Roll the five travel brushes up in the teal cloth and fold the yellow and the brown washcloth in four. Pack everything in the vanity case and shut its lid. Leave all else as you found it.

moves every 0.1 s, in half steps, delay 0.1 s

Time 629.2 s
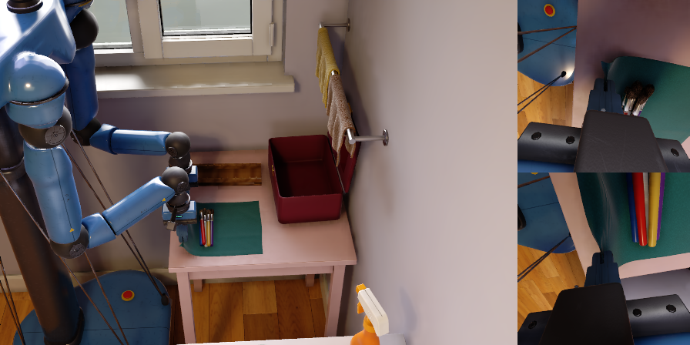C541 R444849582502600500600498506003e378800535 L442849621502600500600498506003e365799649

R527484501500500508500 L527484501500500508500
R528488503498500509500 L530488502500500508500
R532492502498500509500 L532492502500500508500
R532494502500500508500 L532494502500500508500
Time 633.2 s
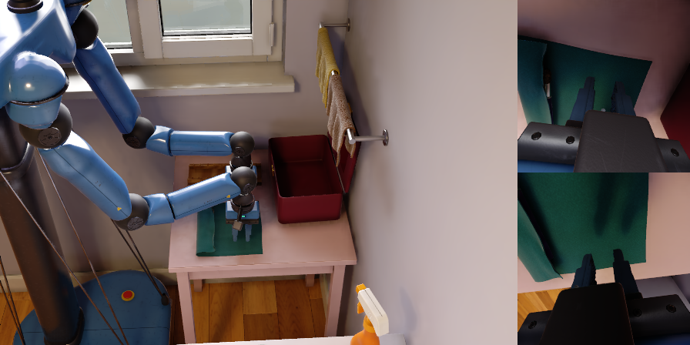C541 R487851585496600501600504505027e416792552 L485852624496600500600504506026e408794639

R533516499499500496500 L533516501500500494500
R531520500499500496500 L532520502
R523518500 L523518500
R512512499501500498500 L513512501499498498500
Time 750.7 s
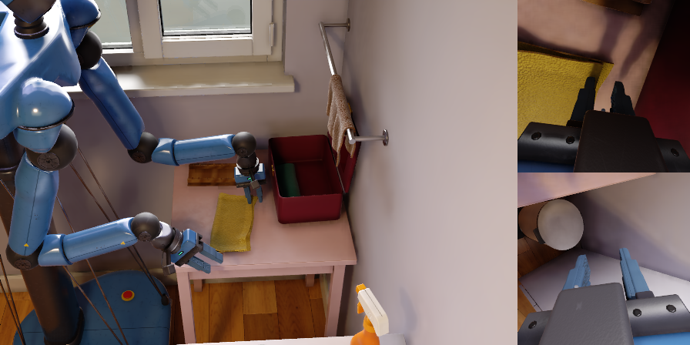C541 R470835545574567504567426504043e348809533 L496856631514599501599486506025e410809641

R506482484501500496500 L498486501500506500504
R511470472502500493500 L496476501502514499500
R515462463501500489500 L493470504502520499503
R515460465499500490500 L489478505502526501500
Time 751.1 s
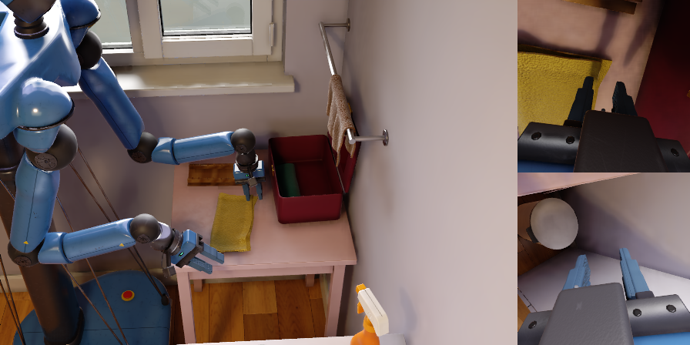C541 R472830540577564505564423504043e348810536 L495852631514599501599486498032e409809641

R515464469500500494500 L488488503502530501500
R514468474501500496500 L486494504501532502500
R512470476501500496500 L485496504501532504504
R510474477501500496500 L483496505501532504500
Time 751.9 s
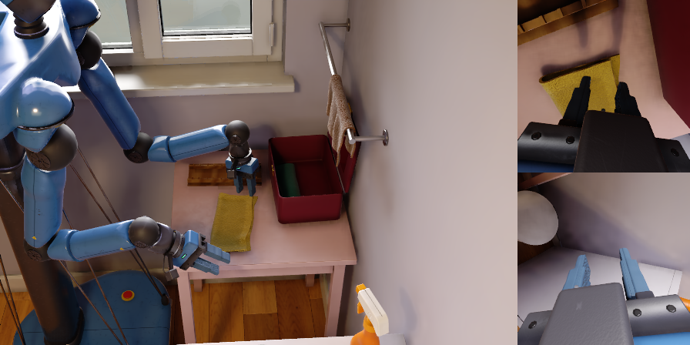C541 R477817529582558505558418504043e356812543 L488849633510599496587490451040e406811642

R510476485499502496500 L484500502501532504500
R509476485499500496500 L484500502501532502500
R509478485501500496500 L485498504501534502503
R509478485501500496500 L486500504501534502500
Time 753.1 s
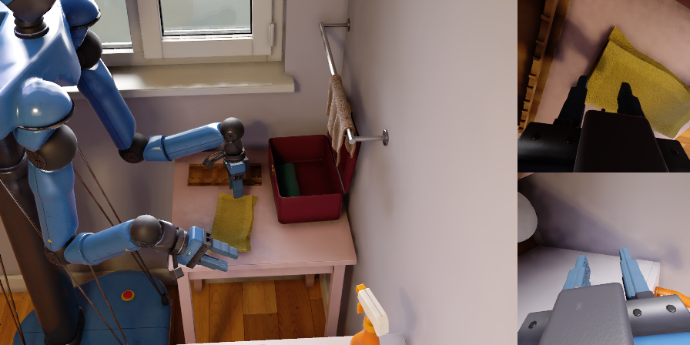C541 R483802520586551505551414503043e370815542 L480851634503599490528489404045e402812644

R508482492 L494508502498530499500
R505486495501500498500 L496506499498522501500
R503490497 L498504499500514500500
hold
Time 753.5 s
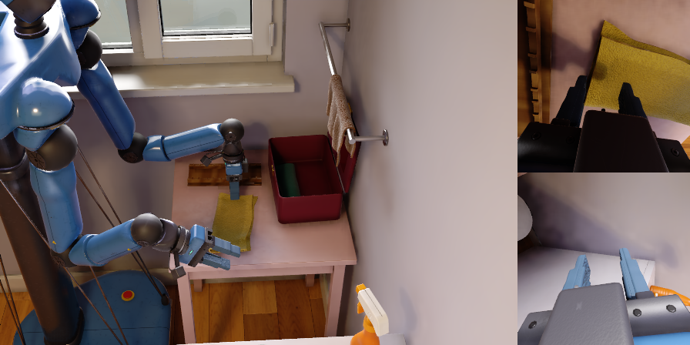C541 R485799518586550506550413503043e374815541 L479852634501599488508488401046e401812644

L498500501500502500500
R500500500
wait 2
L502502499500502500500
L502506501498506501494
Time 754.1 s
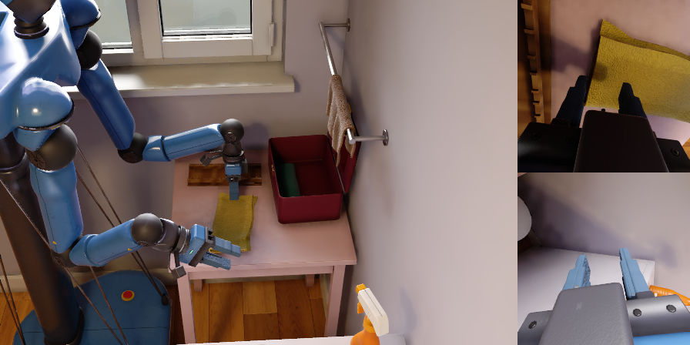C541 R485799518586550506550413503043e374815541 L479853634501599488506488401046e401812644

L504512501498510499500
L505518503496512499492
L502520501496510501500
L501518502498508501500
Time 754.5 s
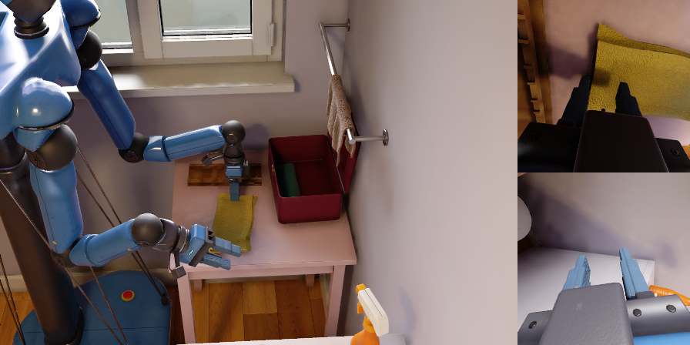C541 R485799518586550506550413503043e374815541 L480855635500599486499486401038e401812645

L500514500
L500510500
hold
hold
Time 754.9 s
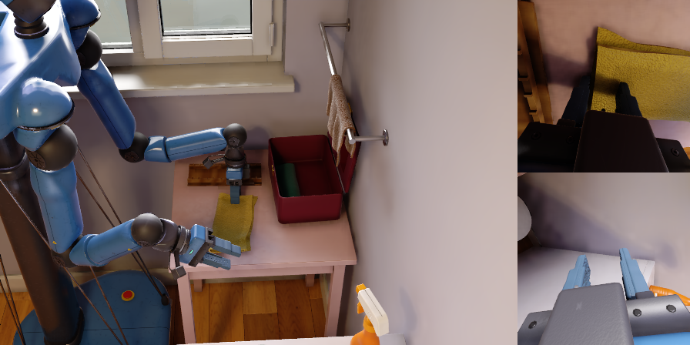C541 R485799518586550506550413503043e374815541 L480859635499599485496485401038e402812645

L499502496500500500496
L498502492500500500490
L498502492
L498502492500500500490
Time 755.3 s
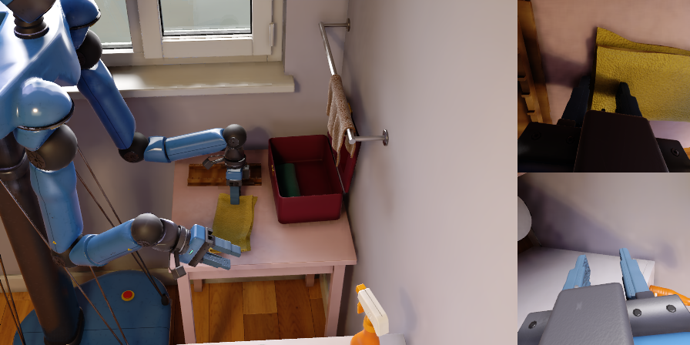C541 R485799518586550506550413503043e374815541 L480859634499599485496485401038e401812645

L500502492500500500496
L500502492500500500490
hold
L498502494500500500490
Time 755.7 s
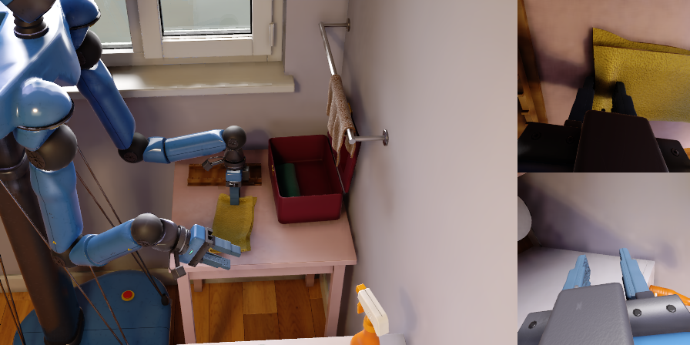C541 R485799518586550506550413503043e374815541 L480859633499599485496485401028e401812644

L498502494500500500495
L499502496500500500492
hold
L499502498500500500493
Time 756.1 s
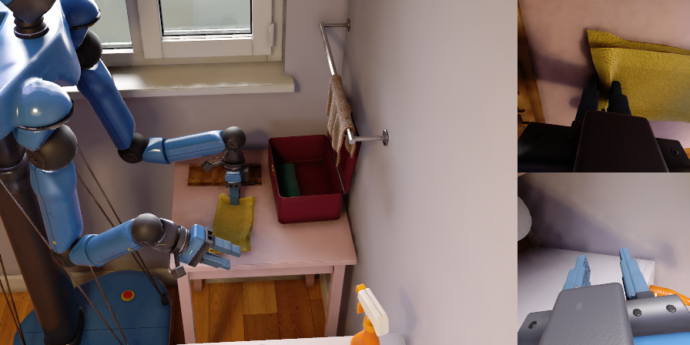C541 R485799518586550506550413503043e374815541 L479859632499599485496485401013e401812644

L499502498500500500494
L499502498500500500495
L499502498500500500495
L499502498500500500495
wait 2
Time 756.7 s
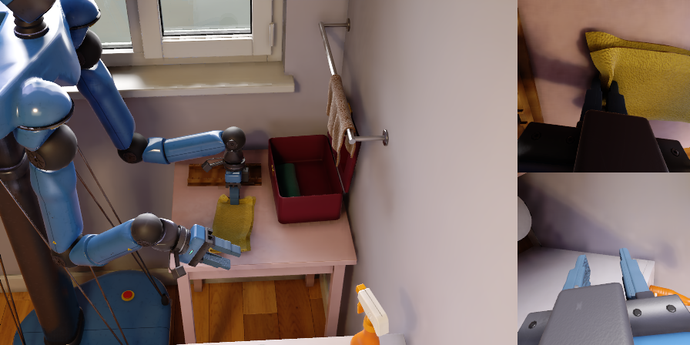C541 R485799518586550506550413503043e374815541 L479859631500599485496485401010e401812644

L500502500
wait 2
L499496498501498498500
L499486496501498496500
L500474494500498494500
L499464490502496491500
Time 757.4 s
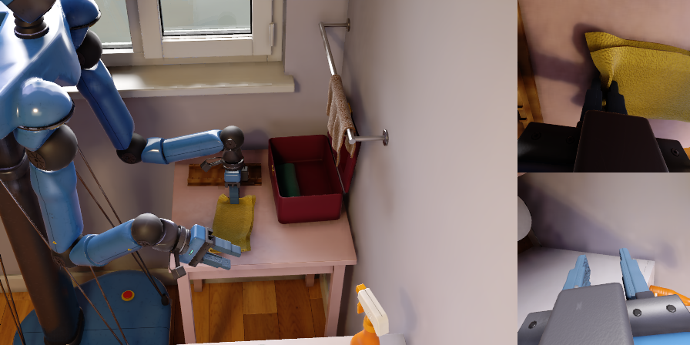C541 R485799518586550506550413503043e374815541 L479857631502599486496486401010e400813644

L497460482501496489500
L498462476501496489500
L499466471504496491500
L497470466504498493500
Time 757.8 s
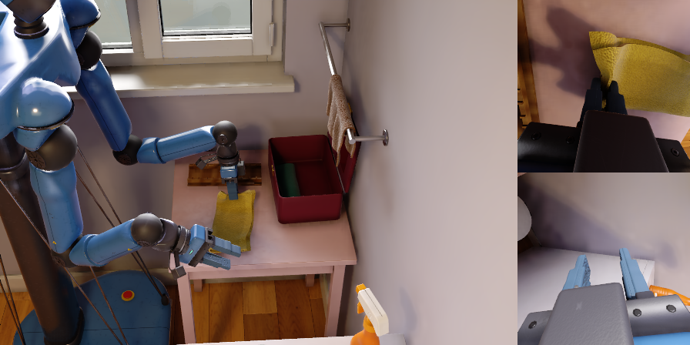C541 R485799518586550506550413503043e374815541 L479848626510599487498487401010e397813643

L496476462505498495500
L496480462505496495500
L497482459507498494500
L497484457507498496500
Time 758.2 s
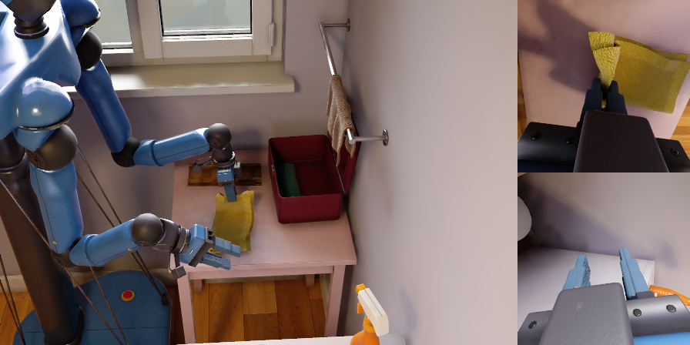C541 R485799518586550506550413503043e374815541 L478843618515598492500491400010e397813640

L497488457506498498500
L497492457506498498500
L497496457508498500500
L497498457508498500500
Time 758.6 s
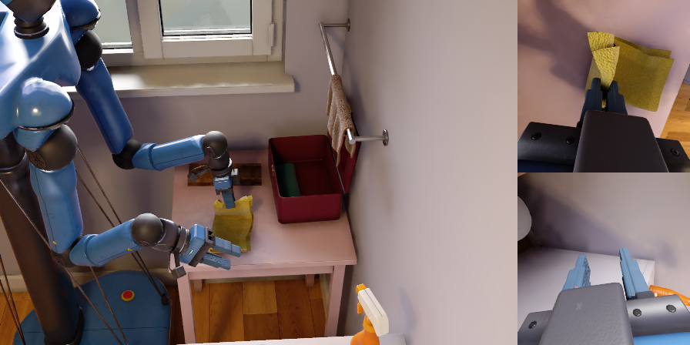C541 R485799518586550506550413503043e374815541 L478841609517598497501497400010e398813637

L497500457509498502500
L497502457509498504500
L497508457509498504500
L497510457510498506500
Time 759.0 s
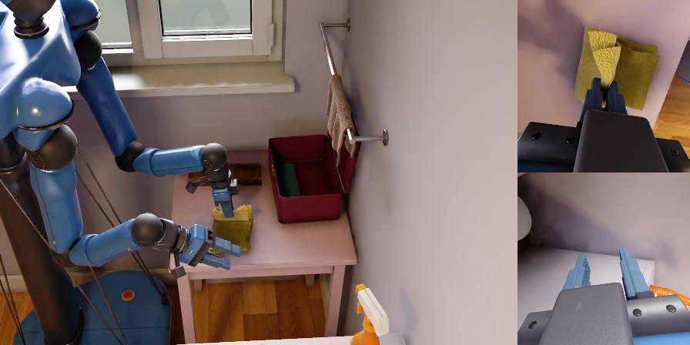C541 R485799518586550506550413503043e374815541 L477841599516599504503504400010e401811632

L495514460512498507500
L496518462515496509500
L497522466515496509500
L498526469515496510500
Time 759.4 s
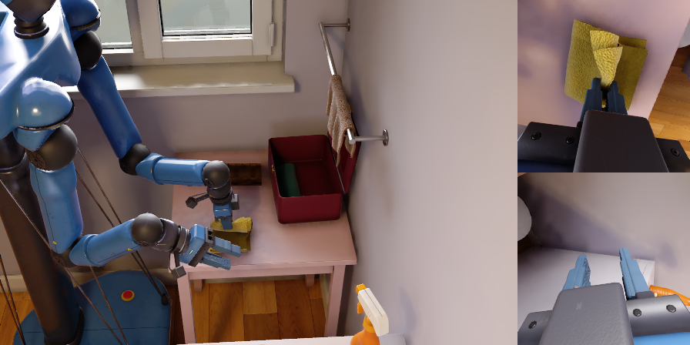C541 R485799518586550506550413503043e374815541 L476845590510598515505515401010e406809625

L498532476518496512500
L500532484520496511500
L499524490515496510500
L499516496508496506500
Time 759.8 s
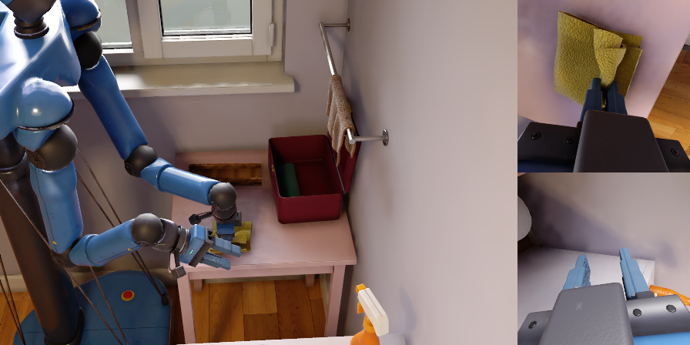C541 R485799518586550506550413503043e374815541 L476852585501596529506528404010e412804618

L499508498503498503500
hold
hold
hold
L500500494498502501510
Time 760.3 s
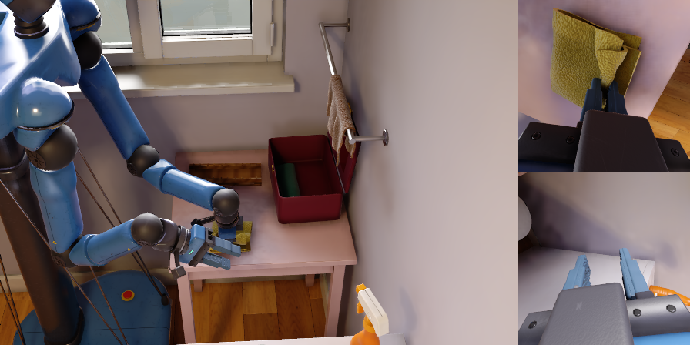C541 R485799518586550506550413503043e374815541 L476853585498595531506531405010e414802616

L499498490496502499522
L501498487496500499500
L501498489496500499500
L500498494
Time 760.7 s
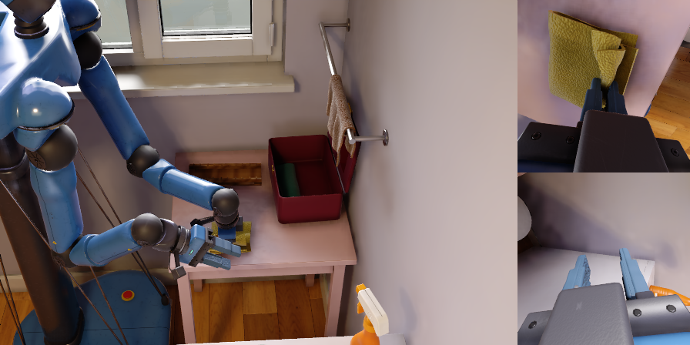C541 R485799518586550506550413503043e374815541 L476853583498596529506529404015e414802615

hold
hold
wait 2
L501502496498500501500
L501502489494500500500
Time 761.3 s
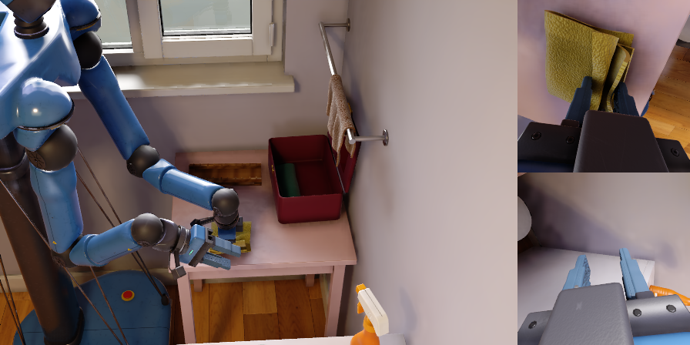C541 R485799518586550506550413503043e374815541 L476853582499596527506527404032e414802615

L502502483489500499500
L502504477485500500500
L501504471484500500500
L502502470484498500500
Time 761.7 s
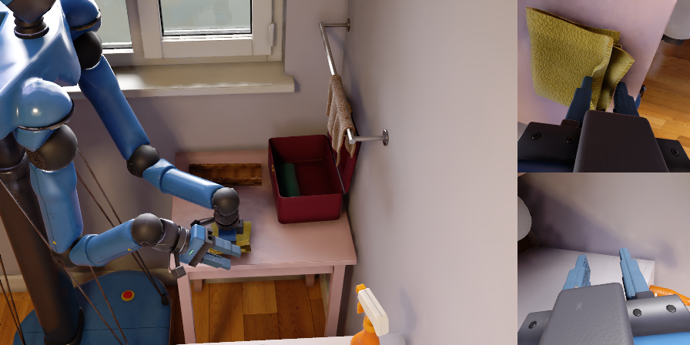C541 R485799518586550506550413503043e374815541 L476854578499598519506519402032e414802616

L502502468485500500500
L502502470489500499504
L501500479493500498500
L502494491498500494508
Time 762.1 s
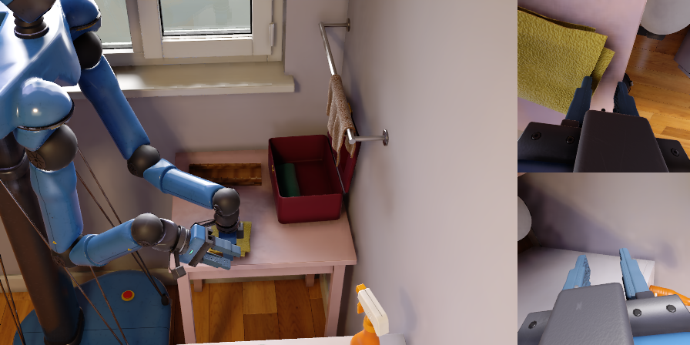C541 R485799518586550506550413503043e374815541 L477854571499600509506509401032e415802615

L500484500502500491500
L499478502506500492510
L499480504507502494500
L499486504
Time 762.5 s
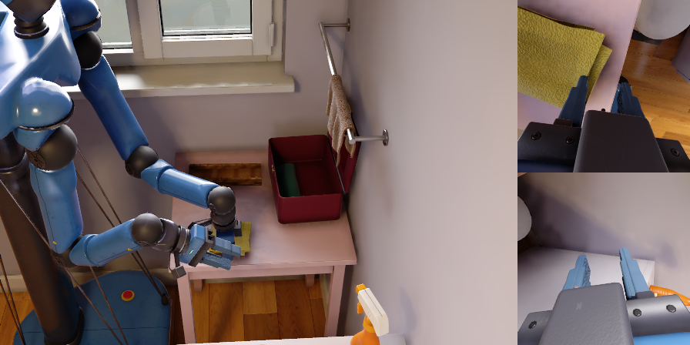C541 R485799518586550506550413503043e374815541 L477851571505599512506511401042e413802615

L499492502501500498500
L500498500
hold
hold
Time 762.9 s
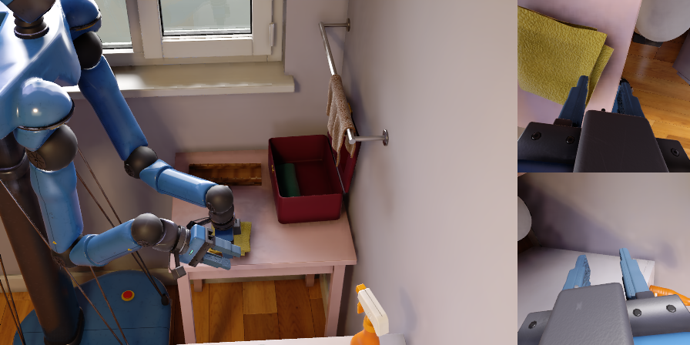C541 R485799518586550506550413503043e374815541 L477850571506599513506512401042e412803615

L500500506502500501504
L502500514505500503516
L502504524508500506500
L502508531512498507529
L503512526515498509500
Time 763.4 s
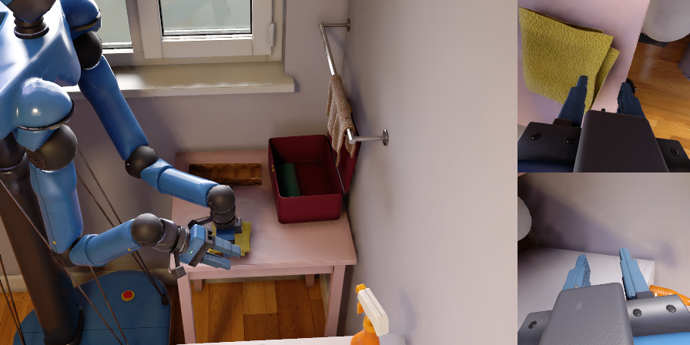C541 R485799518586550506550413503043e374815541 L477850574504599516506516401050e413802615

L501516520515498509500
L499520513510500506500
L499520504
L501516502502500499500
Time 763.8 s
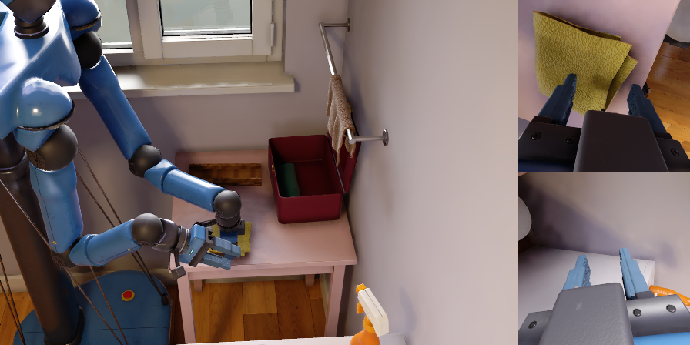C541 R485799518586550506550413503043e374815541 L477854579498597526506526404071e416800613

L500512500
L500506500
hold
L500500500
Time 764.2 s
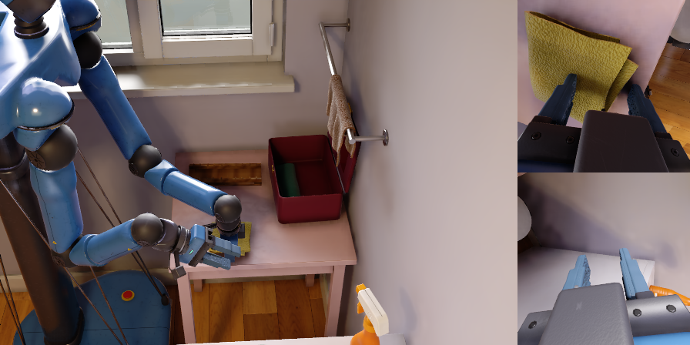C541 R485799518586550506550413503043e374815541 L477857579498596527506527404071e416800613

hold
L500500500500500500493
L499500504
L500502506502500499485
L498502509
L498502509502500499483
